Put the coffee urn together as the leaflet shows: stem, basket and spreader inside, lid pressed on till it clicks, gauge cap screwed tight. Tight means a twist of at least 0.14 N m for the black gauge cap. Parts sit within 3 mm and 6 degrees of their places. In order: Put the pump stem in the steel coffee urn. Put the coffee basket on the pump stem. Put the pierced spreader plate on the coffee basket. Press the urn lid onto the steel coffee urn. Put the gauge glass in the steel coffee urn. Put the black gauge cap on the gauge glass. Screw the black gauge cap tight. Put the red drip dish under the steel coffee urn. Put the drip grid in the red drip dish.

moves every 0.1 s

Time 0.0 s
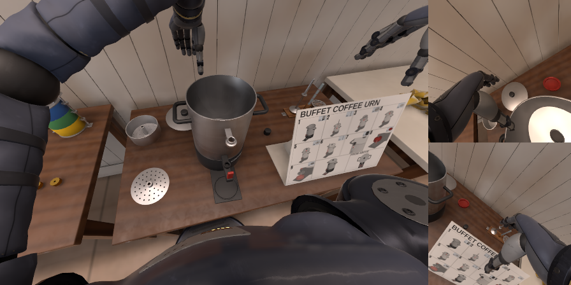C556 R598544333500600500472500596096t515488623i521606624m504606625r487607622l472604602e633530244 L487554361500600500528500404096t515512623i521394624m504394625r487393622l472396602e426531299

hold
R500498500 L500498500
R500492500e500493500 L500493500e500493500
R500485500e500484499 L500485500e500485500
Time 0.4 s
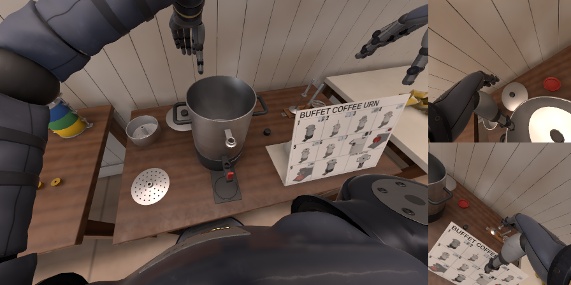C556 R598544333500600500472500596096t515488623i521606624m504606625r487607622l472604602e633531244 L487554361500600500528500404096t515512623i521394624m504394625r487393622l472396602e426532299

R500478499e500479500 L499478499e500479500
R499474499e500478502 L499474499e501476500
R499474500e500478502 L499474500e501476500
R500478500e500478501 L500477500e501478500
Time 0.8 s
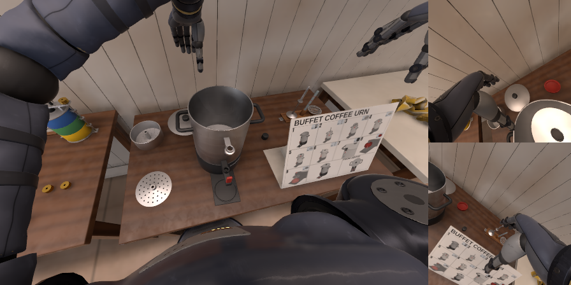C556 R598542333500600500473500596096t515488623i521606624m504606625r487607622l472604602e633531245 L487553361500600500528500404096t515512623i521394624m504394625r487393622l472396602e427531299

R500480500e500479500 L500480500e500479500
R500478500e500479500 L500479500e500479500
R500479500e500479500 L500479499e500479500
R500479500e500479500 L500479499e500479500
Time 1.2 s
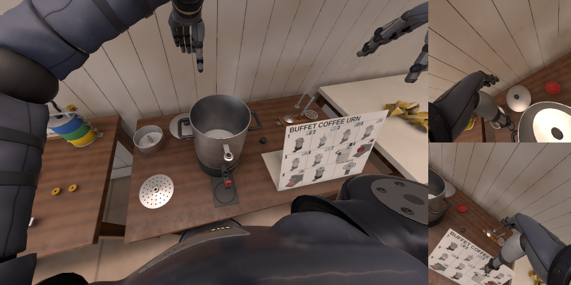C556 R598543333500600500472500596096t515488623i521606624m504606625r487607622l472604602e633531245 L487553360500600500528500404096t515512623i521394624m504394625r487393622l472396602e427531299

R500480500e500479499 L500480500e500480500
R500480500e500480500 L500480500e500480500
R499482499e500481499 L500481500e500481500
R499485499e500482498 L500485500e499483500
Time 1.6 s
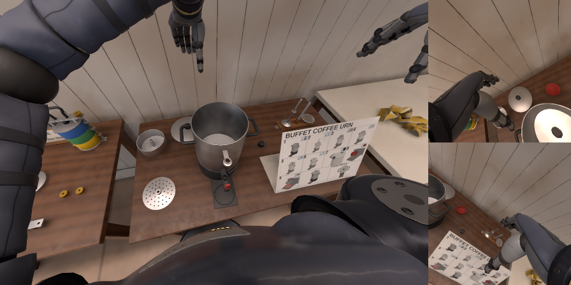C556 R598543333500600500472500596096t515488623i521606624m504606625r487607622l472604602e633531244 L487553361500600500528500404096t515512623i521394624m504394625r487393622l472396602e427531299

Re500488497 Le498490501
R500498500
hold
hold
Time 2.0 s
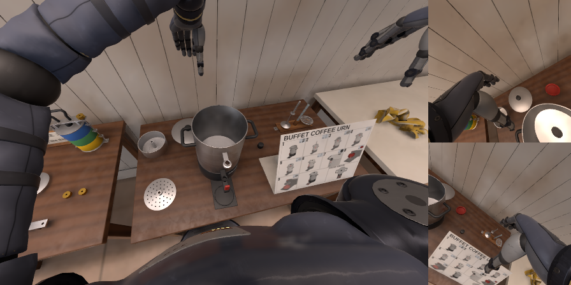C556 R598545333500600500472500596096t515488623i521606624m504606625r487607622l472604602e633530244 L487555361500600500528500404096t515512623i521394624m504394625r487393622l472396602e426531299

hold
hold
R501500502
R503501510501500501500
R507504522502499502500
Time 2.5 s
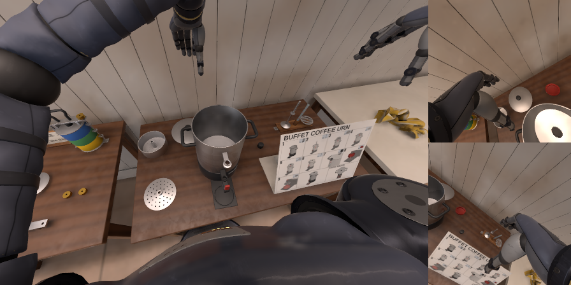C556 R599545335500600501472499596096t515488623i521606624m504606625r487607622l472604602e633531245 L487555361500600500528500404096t515512623i521394624m504394625r487393622l472396602e426531299

R511509535503499503500e504512526
R515516546503500504500e504517534
R517524556503500504500e503522540
R517533562503500503500e500524545
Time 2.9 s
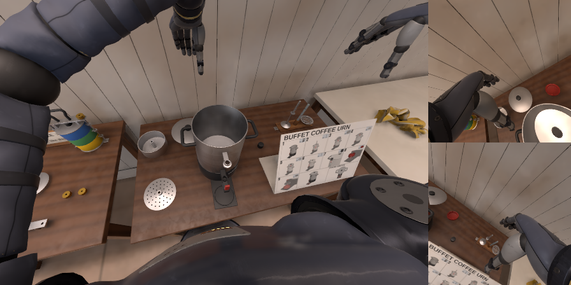C556 R605551353494600504472494596096t515488623i521606624m504606625r487607622l472604602e635537259 L487554361500600500528500404096t515512623i521394624m504394625r487393622l472396602e426531299

R516543564502501502500e496526548
R514554563 L499500500
R510562560500501499500
R506566553499501497500
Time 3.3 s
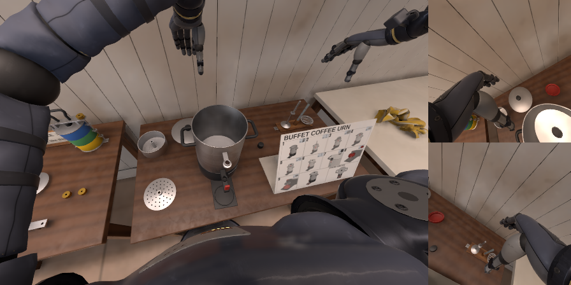C556 R610569377492600505473493596096t515488623i521606624m504606625r487607622l472604602e631549280 L487554361500600500528500404096t515512623i521394624m504394625r487393622l472396602e426531299

R502566543498501496500
R499560534498500495500e484523530
R498551525498500495500
R498537516499500496500
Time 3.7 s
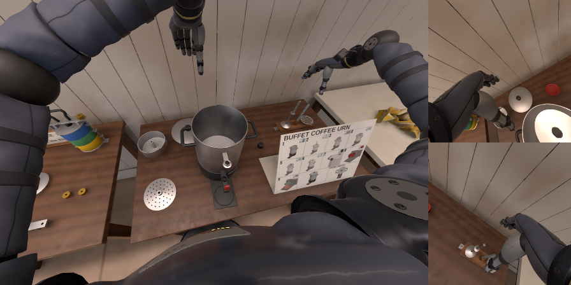C556 R611598395497600501473499596096t515488623i521606624m504606625r487607622l472604602e624560293 L487555361500600500528500404096t515512623i521394624m504394625r487393622l472396602e426531299

R498524509499500497500
hold
hold
R500499499
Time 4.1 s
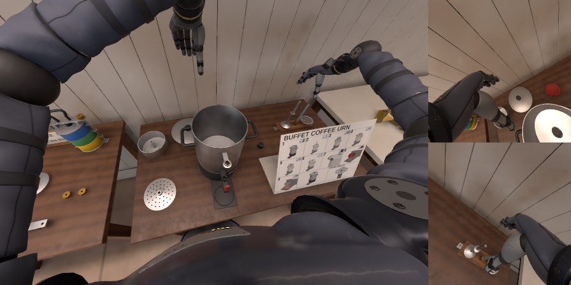C556 R610605397500600500473500596096t515488623i521606624m504606625r487607622l472604602e622563296 L487555361500600500528500404096t515512623i521394624m504394625r487393622l472396602e426531299

hold
hold
hold
Li501500500r500516501l500505502
Li502500500m501500500r500543492l502529507
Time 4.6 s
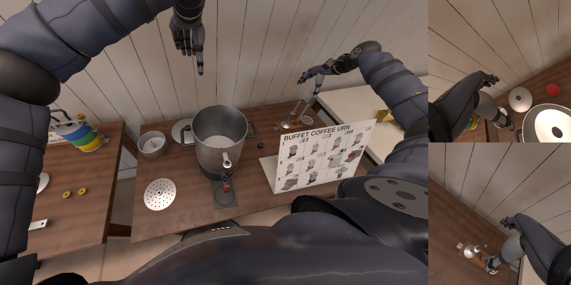C556 R610605397500600500473500596096t515488623i521606624m504606625r487607622l472604602e623563296 L487555361500600500528500404096t515512623i521394624m504394625r487394622l472396602e426531299

Li502500500m502500500r502562465l506557491
Lr503547448l507557463
Ll504531455
Lr501503481l501507468
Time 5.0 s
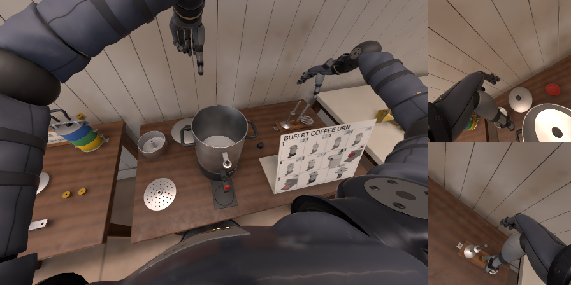C556 R610605397500600500473500596096t515488623i521606624m504606625r487607622l472604602e623563296 L487555361500600500528500404096t515512623i523394624m506394625r490460579l479461581e426531299

Ll500500490
Lr500499496l501500496
Ri499500500m500496500
Ri498500500m500476497r500484501l500495502 Lr500500498
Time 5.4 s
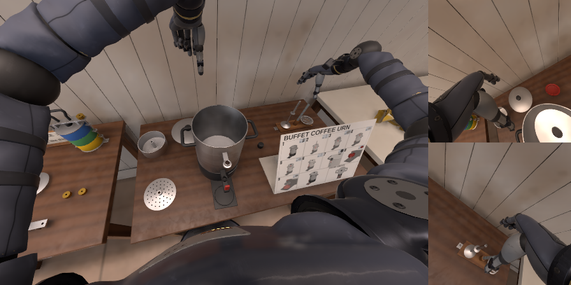C556 R610605397500600500473500596096t515488623i521606624m504606625r487607622l472604602e623563296 L487555361500600500528500404096t515512623i523394624m506394625r490460568l479461561e426531299

Ri496500500m501450480r500456492l502471507 Lr500500499
Ri495500500m502446456r502439465l506443491
Rm502467457r503454448l507443463
Rm501489475l504469455
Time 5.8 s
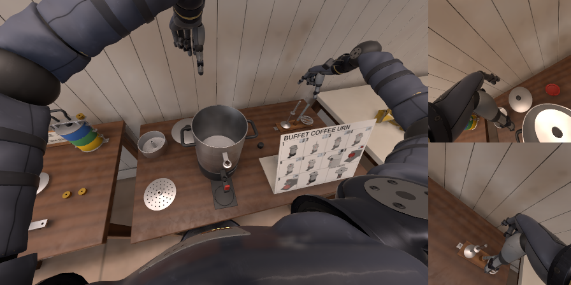C556 R610605397500600500473500596072t515488623i516605624m506546585r489543588l478545592e623563296 L487555361500600500528500404096t515512623i523394624m506394625r490460566l479461560e426531299

Rm500498493l501493468
Rm500499495l500500490
Rt500502501i500498501r500501496l501500496 Lt500498501i500504501m500502500
R499504500500499500500t500510501i500489501r500501496 L494506499t500490501i500514501m500511500
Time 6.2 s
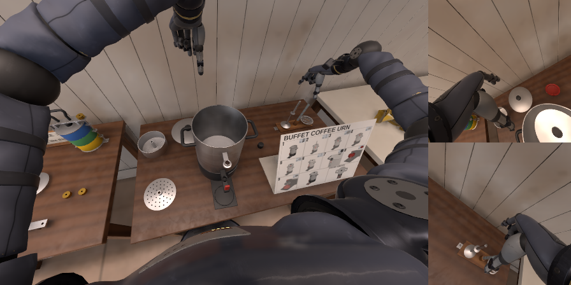C556 R610605397500600500473500596071t515488623i515604624m506544576r490540570l479538562e623563296 L487555361500600500528500404096t515512623i523395624m506394625r490460566l479461560e426531299

R499509500500497500500t500512501i500488501l500501498 L486515499t500489501i501514501m500512500
R499517500500496500500t500513501i500488500 L476525500t500487501i501511500m500512500
R499523500500496500500i500490500 L469532500500499500500t500488500i500511500m500512500
R499522500500497500500i500489500 L465537499t500488500i500511500m500512500
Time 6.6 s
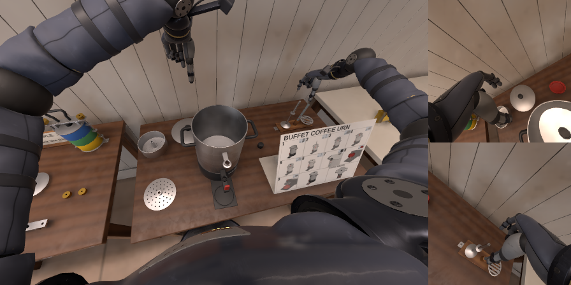C556 R610610397500600500469500595049t515502627i515589626m506544574r490540566l479539560e622565296 L480562361500600500528500404074t515498625i524411626m506408625r490460566l479461560e417538298

R499517500501498500500t500503498i500489500 L465538499500499500500t500489500i500511500m500512500
R500509500t500508499i500489499 L465539498t500489500i500505500m500510500e468523487
Rt500510500i500489500 L464539498500499500500t500497500i500504500m500505500e469521485
Rt500511500i500495500 L464538498t500497500m500503500e471521484
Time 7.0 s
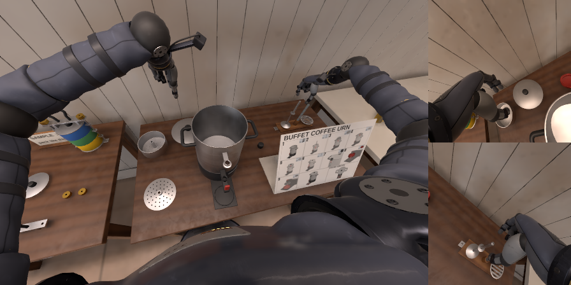C556 R610616398500600501466499594035t515509624i515575625m506544574r490540566l479539560e622566296 L465579360500600500529500404047t515484625i524423626m506423625r490460566l479461560e403548292

Rt500511500i500496500 L464538499500499500500t500500499e474522483
Rt500510500 L464539499500499500500t500491499i499505499m500505499r500499498l500499498e474521481
Rt500503500i500493499 L465539499500499500500t500499500i500501500m500501500r500499500l500500499e477519481
Ri500499500 L465539498500499500500t500500501i500499500e478518480
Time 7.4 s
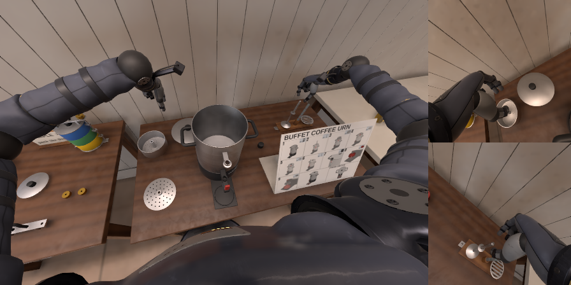C556 R610616398500600501466499594019t515522625i516568625m506544574r490540566l479539560e622566296 L448597359500600500531500405038t515480624i523427625m506426625r490459565l479461559e393556285

Rt500504499i500497499 L465538499500499500500r500500501l500500501
Rt501514497i501489497m500500498r500500498l500500498 L465540499500499500500
Rt500501500i500501500m500500501r500499500l501500500 L465539499500499500500
Rt499498501i499505501m500500501 L465540499500499500500
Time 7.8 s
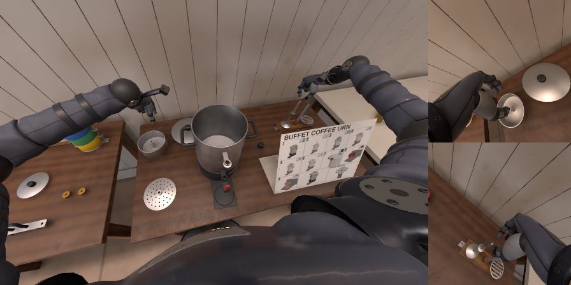C556 R610616398500600501466499594008t516529623i516561624m506543573r490540565l479539559e622566296 L433614359500600500532500405042t515482625i524425625m506425625r490459566l479461560e385564276

Ri499508502r500500501l500500501 L466540499
L468539499500499500500e491513484
L471538499e494511488
L479533499501499500500
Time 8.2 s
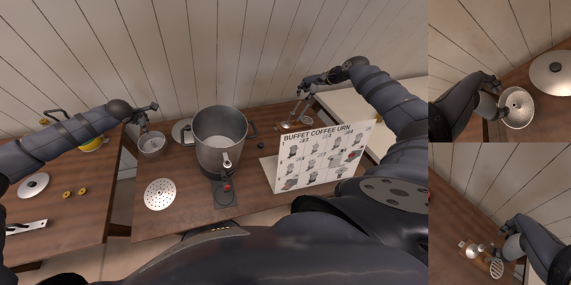C556 R610616398500600501466499594017t515524625i515569626m506544575r490540566l479539560e622566296 L420631359500600499533499406042t515482625i524424625m506425625r490459566l479461560e381570270

L486525499
L494513500
L498505500
hold
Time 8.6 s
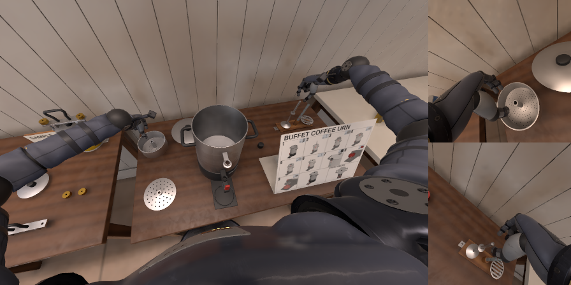C556 R610616398500600501466499594017t515524625i515569626m506544575r490540566l479539560e622566296 L416638358500600500533500406042t515482625i524424625m506425625r490459566l479461560e381573268

hold
R501506498t500504500i500497500
R501512497t500504499i500497499
R501515498t501508498i501493498m500500497r500500498l500500498
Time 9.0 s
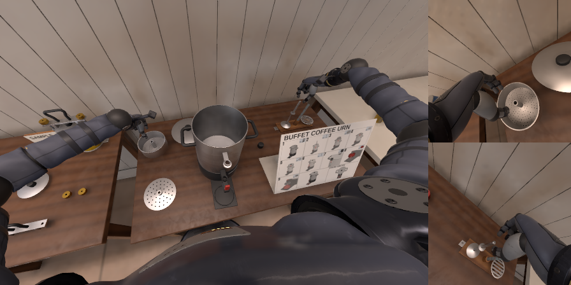C556 R610618397500600501466499594014t515527624i515567625m506544574r490540566l479539560e622567296 L416638358500600500533500406042t515482625i524424625m506425625r490459566l479461560e381573268

R501513499t500502500i500499500m500500499r499500500l501500500
R501513500t500504500i500496500m500500499r500500499l500500499
R500511500t500505499i500495499m500500497r500500497l500500497
R499507500t500499500i499500500m500500501r500500501l500500501
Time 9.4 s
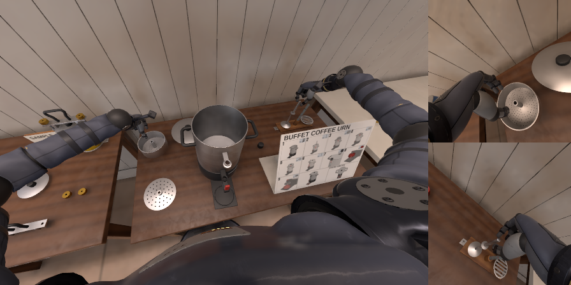C556 R611624397500600501466499594005t515532624i516562624m506544572r490540564l478539558e621569296 L416638358500600500533500406042t515482625i524424625m506425625r490459566l479461560e381573268

Rt500497501
Rr500500502l500500502
Rt500502501i500498501
Rt500505500m500500501
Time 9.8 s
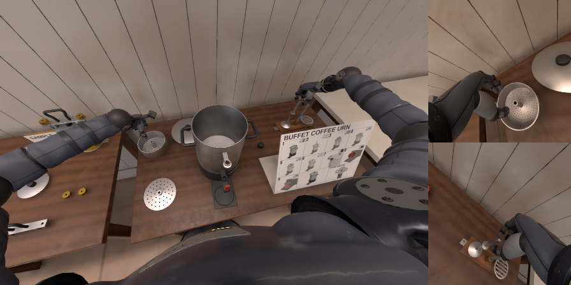C556 R611624397500600501466499594009t515530624i515564625m506543574r490540566l478539559e621569296 L416638359500600500533500406042t515482625i524424625m506425625r490459566l479461560e381573268

Rt500506500i501495500
Rt500505500i501494500
Rt500505500i501494500
Rt500505500i501494500
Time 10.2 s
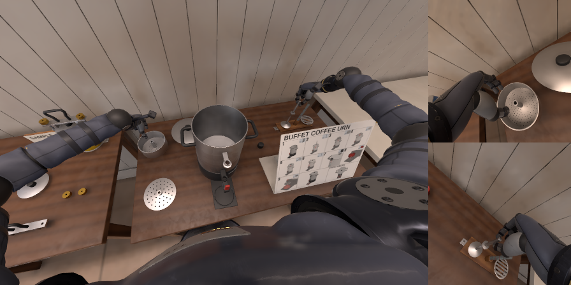C556 R611624397500600501466499594000t515536625i516559626m506543574r490540566l478539559e621569296 L416638358500600500533500406042t515482625i524424625m506425625r490459566l479461560e381573268

Rt500503499i500497499
Rt501507497i501493497m500500498r500501498l501500499
Rt501509496i501491496m500500497r500500497l501500497
Rm500500497r500500497
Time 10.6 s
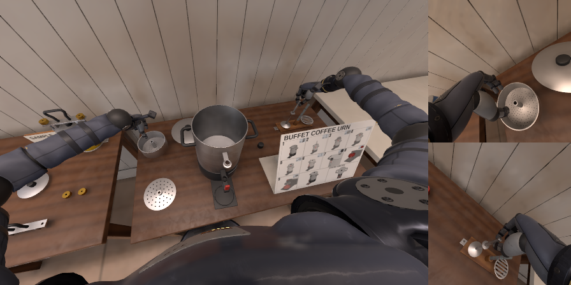C556 R611624397500600501466499594000t515537624i516557625m506543573r490540564l479539558e621569296 L416638358500600500533500406042t515482625i524424625m506425625r490459566l479461560e381573268

Rt500510497i501491497m500500497r500500497l501500497
Rm500500497r500500497
Rm500500497r500500497l501501498
R500499500t501509497m500500497r500500497l500500498
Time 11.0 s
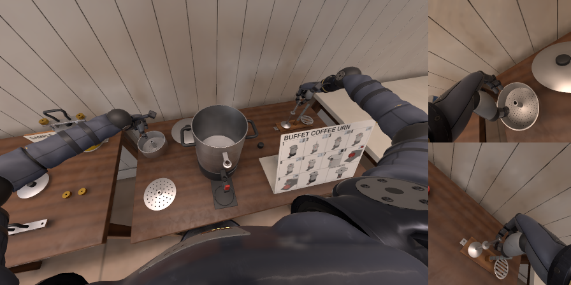C556 R611624397500600501466499594000t515537624i516557625m506544569r490540561l479540555e621569296 L416638358500600500533500406042t515482625i524424625m506425625r490459566l479461560e381573268

R500495500
R499490499m500500497r500501497l500500498
R497483498500499500500
R493476496500498500500m500500497l500501498
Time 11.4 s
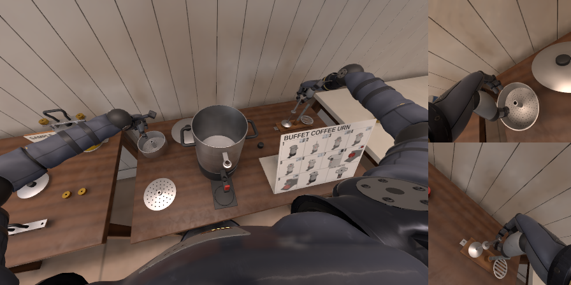C556 R610622397500600500466499594000t515537624i516557625m507544566r491540558l479540553e622568295 L416638358500600500533500406042t515482625i524424625m506425625r490459566l479461560e381573268

R488467493500497500500
R483462490499496500500m500501498r499501499l500501499
R477459486499495500500
R472458483500494500500
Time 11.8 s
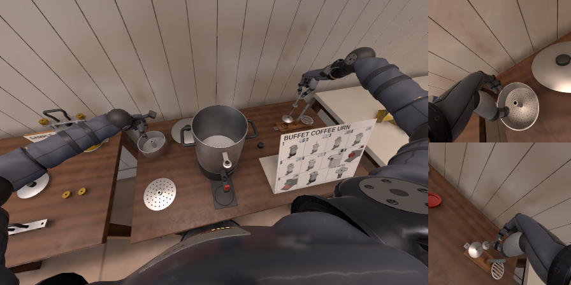C556 R603606393500600500461500592000t515537624i516557625m507545563r490542556l478541551e625562293 L416638358500600500533500406042t515482625i524424625m506425625r490459566l479461560e381573268

R468458481500492500500m500500499r500502499l500501500
R465459480500491500500
R464461479499491500500
R463462479499491500500e500491502
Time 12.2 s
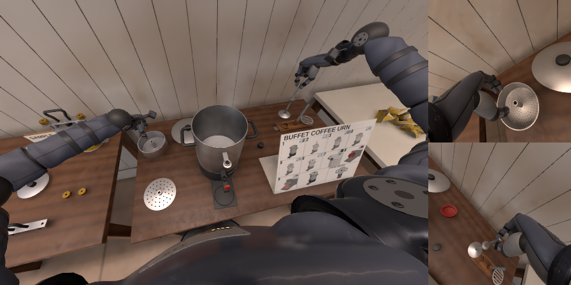C556 R591591385501600501451500587000t515537624i516557625m507545563r490543556l478542551e626558291 L416638359500600500533500406042t515482625i524424625m506425625r490459566l479461560e381573268

R463462479500491501500e498493505
R463463478500491501500e496497508
R462464478499490501500e492500514
R461463478499489500500e490500517
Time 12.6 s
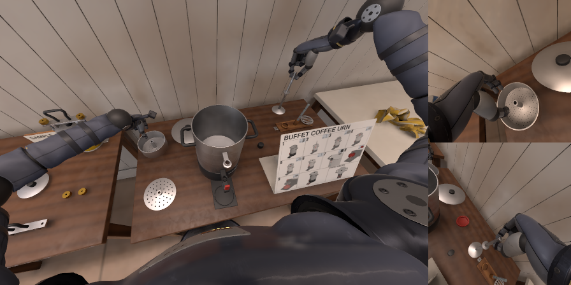C556 R573573375500600501439500579000t515537624i516557625m507545563r490543556l478542551e625557294 L416638359500600500533500406042t515482625i524424625m506425625r490459566l479461560e381573268

R461464478499489500500
R461465478500489500500
R461465477500490500500
R460467477499490500500
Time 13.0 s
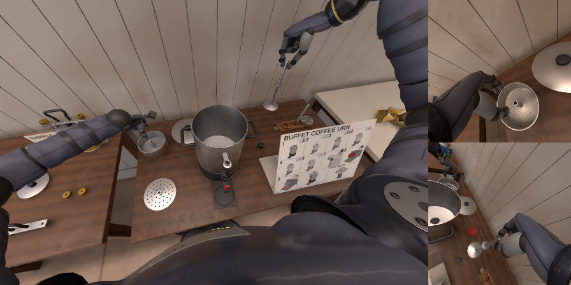C556 R557558365501600501427500568000t515537624i516557625m507545563r490543556l478542551e619556303 L416638358500600500533500406042t515482625i524424625m506425625r490459566l479461560e381574268

R459469476499489500500
R458471476500489501500
R457474474500489501500
R456476473500490500500
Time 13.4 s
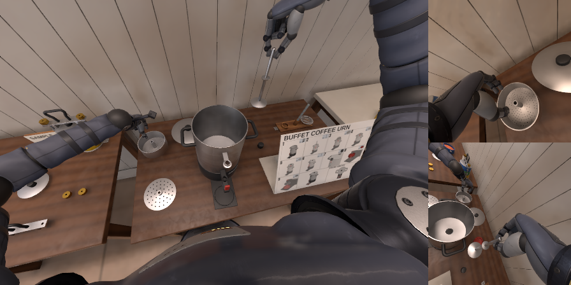C556 R541547356500600500418500558000t515537624i516557625m507545563r490543556l478542551e608553314 L416638358500600500533500406042t515482625i524424625m506425625r490459566l479461560e381574268

R455480473499490500500e472486522 Le500500500
R454486472499490500500
R455495473500491500500
R458504474500492500500
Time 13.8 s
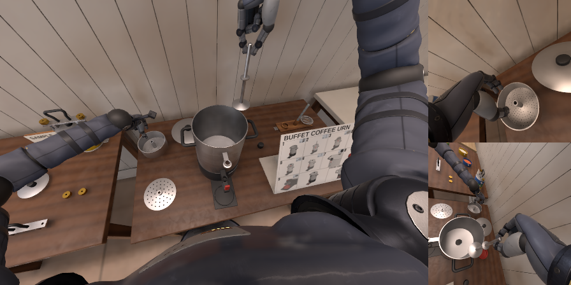C556 R520540343501600500410500544000t515537624i516557625m507545563r490543556l478542551e596548323 L416638358500600500533500406042t515482625i524424625m506425625r490459566l479461560e381573268

R465515478500493501500
R472526483500495501500
R480538488499496501500
R488546492
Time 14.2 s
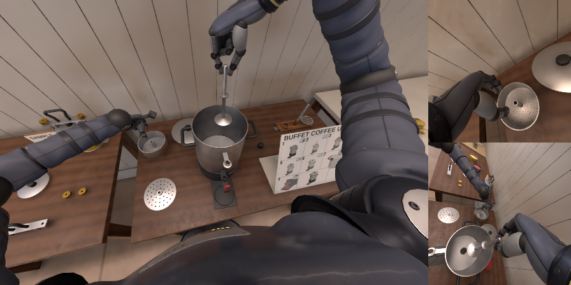C556 R507550336500600500407500536000t515537624i516557625m507545563r490543556l478542551e591553326 L416638359500600500533500406042t515482625i524424625m506425625r490459566l479461560e381574268

R495552496500499500500
R499555499
R500555500
R500552500
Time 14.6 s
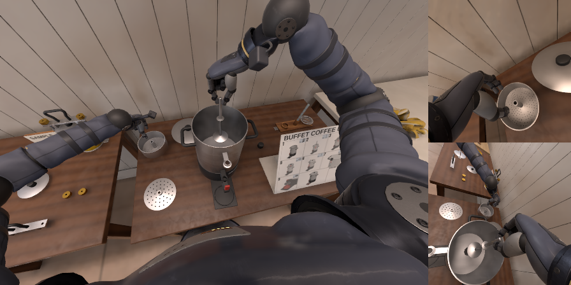C556 R505573335501600500406500535000t515537624i516557625m507545563r490543556l478542551e596565321 L416638358500600500533500406042t515482625i524424625m506425625r490459566l479461560e381573268

R500548500
R500543500
R501536499
R501527499
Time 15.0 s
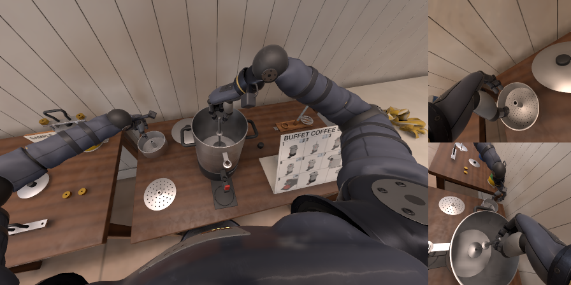C556 R505592335500600500406500535000t515537624i516557625m507545563r490543556l478542551e601574316 L416638358500600500533500406042t515482625i524424625m506425625r490459566l479461560e381573268

R500518500
R500511500
R500505500
R500502500
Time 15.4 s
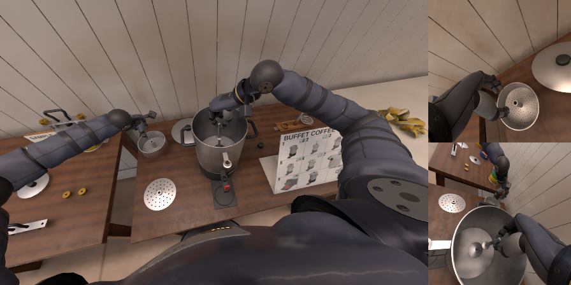C556 R505598335500600500406500535000t515537624i516557625m507545563r490543556l478542551e602576314 L416638358500600500533500406042t515482625i524424625m506425625r490459566l479461560e381573268

hold
hold
R499500500
R498502500
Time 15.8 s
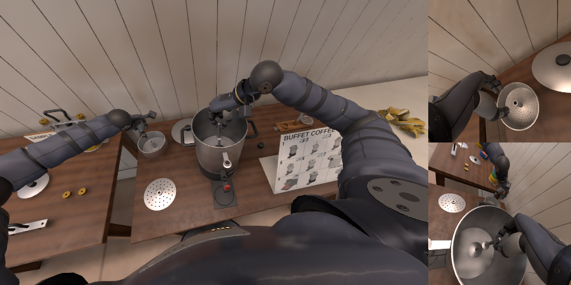C556 R505598335500600500406500535000t515537624i516557625m507545563r490543556l478542551e602576314 L416638358500600500533500406042t515482625i524424625m506425625r490459566l479461560e381573268

R498504500
R499505500
R500505500
R500506500e502499499
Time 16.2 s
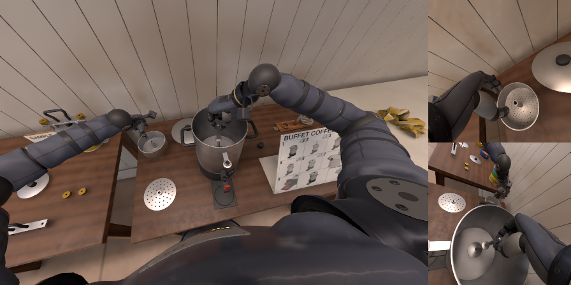C556 R505600335500600500406500535000t515537624i516557625m507545563r490543556l478542551e602577314 L416638358500600500533500406042t515482625i524424625m506425625r490459566l479461560e381573268

R501505500
R502504500
R502503499
R502502499
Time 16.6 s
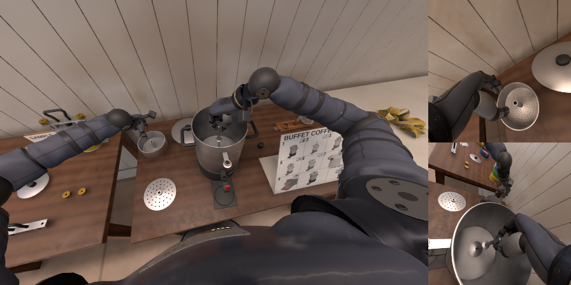C556 R505602335500600500406500535000t515537624i516557625m507545563r490543556l478542551e603577313 L416638358500600500533500406042t515482625i524424625m506425625r490459566l479461560e381573268

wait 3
Rt501504499i501495499
Rt501500500i500500501
Rt500499500i500502500
Rt500498500i500503499
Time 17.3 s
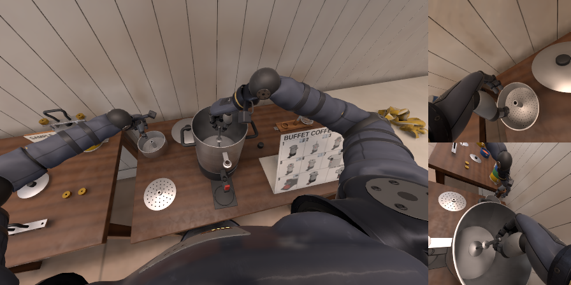C556 R506602335500600500406500535002t515535624i516559626m507545563r490543556l478542551e603577313 L416638359500600500533500406042t515482625i524424625m506425625r490459566l479461560e381573268

Rt500496500i500504499
Rt500492500i499508500m500500502r500499502l500499501
Rm500499507r500496503l501498505
Rt500495500m500499505r500499505l500499503
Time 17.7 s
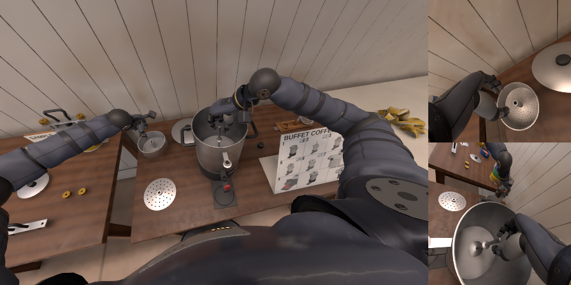C556 R506602335500600500406500535012t515528624i515566626m507544567r490541558l478540554e603577313 L416638358500600500533500406042t515482625i524424625m506425625r490459566l479461560e381573268

Rm500498505r500499503l501498503
Rm500498504r500501505l501498503
hold
Rm500500502r500501503l500500502
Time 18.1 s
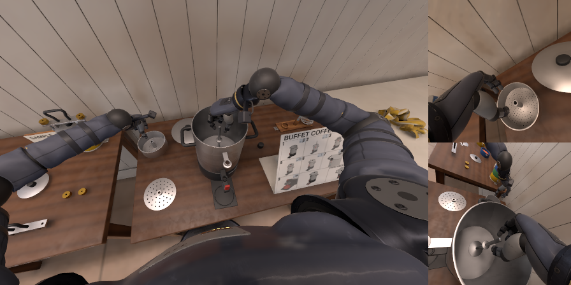C556 R506602335500600500406500535013t515527624i515567626m507542572r490541564l479538558e603577313 L416638358500600500533500406042t515482625i524424625m506425625r490459566l479461560e381573268

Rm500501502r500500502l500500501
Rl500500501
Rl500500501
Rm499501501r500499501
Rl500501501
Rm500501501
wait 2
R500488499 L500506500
